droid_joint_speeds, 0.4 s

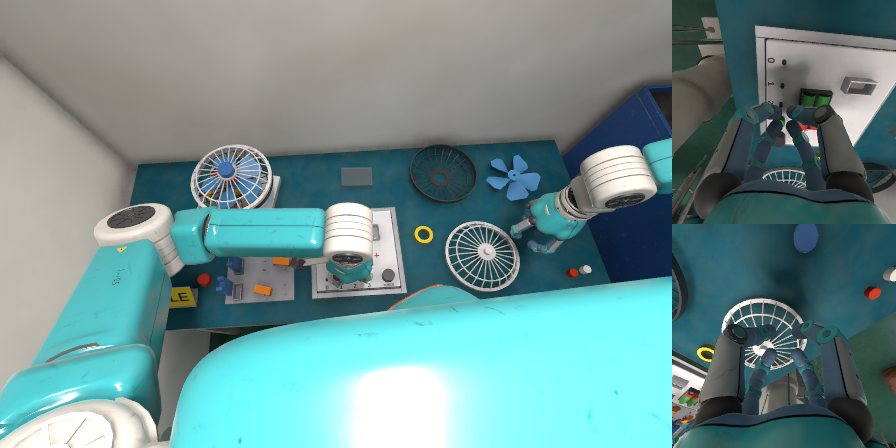R joints 74 73 -108 134 63 -58 -96, 282 -296 99, -1 0 -100, -100 1 1, 28, tips 0 -21 123, 21 0 123, 0 21 123, -21 0 123. L joints 50 29 -77 123 53 -94 -34, 254 76 81, 0 -3 -100, 69 72 -2, 11, tips 0 13 123, 12 0 123, 0 -11 123, -12 0 123. Torso joints 517. Base. Camera 110 109 694, 38 -3 -93, -12 -99 -2

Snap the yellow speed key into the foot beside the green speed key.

[0.00, 0.00, 0.00, 0.00, 0.00, 0.00, 0.00, 0.77, 0.000, 0.000, 0.000, 0.000, 0.000, 0.000, 0.000, 0.000, 0.000, 0.000, 0.000, 0.000, -0.34, 0.75, 0.46, 0.47, 0.14, -0.05, 0.87, 0.76, 0.000, 0.000, 0.000, 0.003, 0.000, 0.000, 0.000, -0.003, 0.000, -0.003, 0.000, 0.000, 0.000, 0.000, 0.000, 0.000]
